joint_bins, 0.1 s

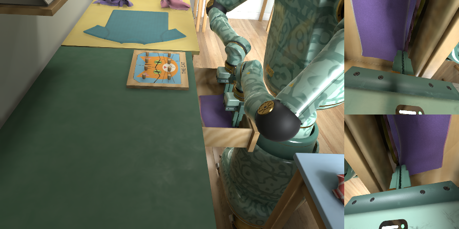R joints 56 31 -102 123 69 -103 44, 256 -93 683, 1 0 -100, 100 -5 1, 2. L joints 60 28 -104 121 72 -102 40, 265 81 685, 1 1 -100, -100 4 0, 2. Torso joints 265. Base. Camera 577 760 1307, -9 -76 -65, -100 7 5

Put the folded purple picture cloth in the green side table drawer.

128 128 128 128 128 128 128 28 128 128 128 128 128 128 128 28 128 128 128 128
